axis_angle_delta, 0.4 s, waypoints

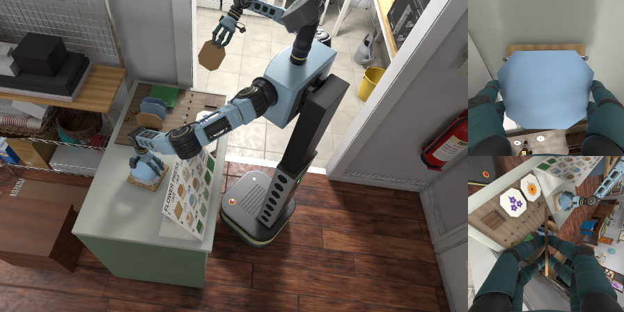R 482 -42 1220, 0 71 -71, 0 71 71, 0, tips 19 -6 131, 19 8 131, -19 8 131, -19 -7 130. L 393 526 890, -2 2 -100, 94 33 -1, 112, tips 19 71 128, 19 -74 127, -19 -73 127, -19 73 127. Base. Camera -320 918 2142, 30 -47 -83, -76 -64 9

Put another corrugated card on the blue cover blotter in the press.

right position: 0.0 0.0 0.0; thumb: 0.0 1.4 -0.7; index: 0.0 -2.2 -1.3; middle: 0.0 -2.0 -1.1; ring: 0.0 1.8 -1.0
left position: 0.0 0.0 -3.1; rotation: 0.91 -0.40 -0.08 0.1; thumb: 0.0 -0.4 0.2; index: 0.0 0.4 0.2; middle: 0.0 1.0 0.4; ring: 0.0 -0.5 0.2
base: 0.0 0.0 0.0
